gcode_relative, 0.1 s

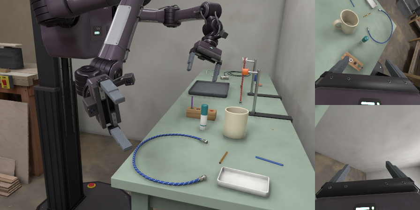R 489 -549 192, 75 -63 -21, 1 -30 95, 110. L 552 59 191, -5 -58 -81, -79 -48 39, 110. Base. Camera 710 -1004 391, -29 91 -30, 95 31 2

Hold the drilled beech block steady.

T1 G91 G1 X2.6 Y0.2 Z-0.4 A-3.6 B-0.9 C1.9 S110.0
T2 G91 G1 X4.0 Y-0.7 Z-5.1 A1.7 B1.8 C2.1 S110.0
